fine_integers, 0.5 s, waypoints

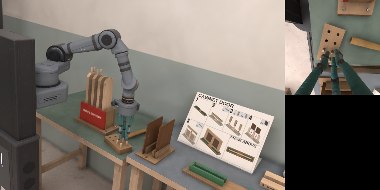R 354 -282 791, -1 0 -100, 70 71 0, 22. Base. Camera -655 -1073 1503, 77 54 -34, 60 -79 12
35420,-28216,79090,-11932,-28995,-9,2230,0,0,0

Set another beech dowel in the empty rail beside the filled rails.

35395,-28146,77745,-11819,-29034,-11,2234,7,-58,-1
